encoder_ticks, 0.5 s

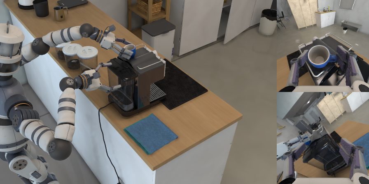R joints 157 82 74 133 65 67 98, 412 -306 304, 97 3 -22, -13 -76 -64, 100. L joints 131 -18 83 25 108 48 11, 583 -183 320, 72 -54 -45, -61 -80 -1, 82. Torso joints 440. Camera -193 -1360 1223, 44 63 -64, 82 -57 1
3838,2976,2893,3564,2787,2811,3158,100,3533,1841,2991,2330,3278,2594,2177,82,440

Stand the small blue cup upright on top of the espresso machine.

3839,2976,2893,3564,2787,2811,3158,100,3532,1844,2988,2338,3274,2586,2184,95,440
